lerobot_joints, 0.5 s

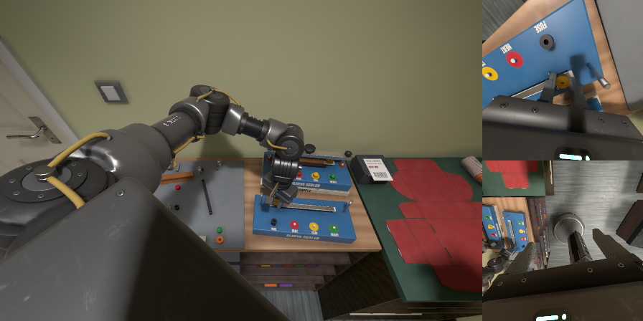R joints 153 42 -119 130 -75 44 -151, 370 -291 1365, 0 0 -100, -61 -79 0, 110. L joints 72 27 -99 91 -73 -16 148, 494 201 925, 0 0 -100, 9 100 0, 26. Torso joints 909. Head 40 49. Camera 111 49 1602, 51 42 -75, 64 -77 0
{"right_j1.pos": 152.6, "right_j2.pos": 42.3, "right_j3.pos": -119.0, "right_j4.pos": 129.9, "right_j5.pos": -74.6, "right_j6.pos": 44.1, "right_j7.pos": -150.7, "right_grip.pos": 100, "left_j1.pos": 72.3, "left_j2.pos": 27.1, "left_j3.pos": -99.3, "left_j4.pos": 91.3, "left_j5.pos": -72.6, "left_j6.pos": -16.1, "left_j7.pos": 147.9, "left_grip.pos": 23, "t1.pos": 908.7, "pan.pos": 39.6, "tilt.pos": 48.8}

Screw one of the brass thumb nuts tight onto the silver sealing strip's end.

{"right_j1.pos": 152.7, "right_j2.pos": 42.2, "right_j3.pos": -119.0, "right_j4.pos": 129.8, "right_j5.pos": -74.6, "right_j6.pos": 44.2, "right_j7.pos": -150.7, "right_grip.pos": 100, "left_j1.pos": 75.6, "left_j2.pos": 26.5, "left_j3.pos": -105.2, "left_j4.pos": 92.5, "left_j5.pos": -68.6, "left_j6.pos": -14.2, "left_j7.pos": 114.8, "left_grip.pos": 20, "t1.pos": 908.2, "pan.pos": 39.5, "tilt.pos": 48.8}
